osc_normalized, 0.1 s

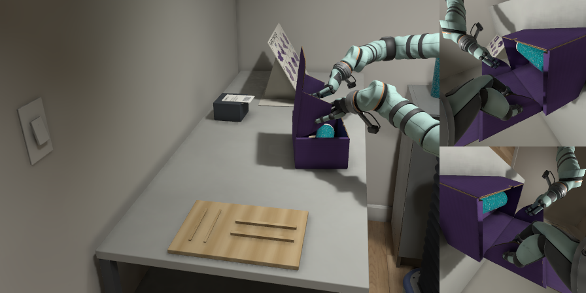R 600 -101 154, 87 0 -50, 0 100 0, 0, tips 12 29 104, 17 39 104, 4 40 103. L 602 97 154, 87 0 -50, 0 100 0, 0, tips 13 -29 104, 18 -40 104, 3 -40 103. Base. Camera 733 1378 666, 11 -90 -42, -99 -10 -5

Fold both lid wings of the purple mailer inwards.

[-0.001, 0.002, 0.000, 0.001, -0.006, 0.000, 1.00, 0.000, 0.000, 0.000, 0.000, 0.000, 0.000, 0.000, 0.000, 0.000, -0.003, -0.002, 0.000, 0.000, 0.000, 0.000, 1.00, 0.000, 0.000, 0.000, 0.000, 0.000, 0.000, 0.000, 0.000, 0.000, 0.000, 0.000, 0.000]
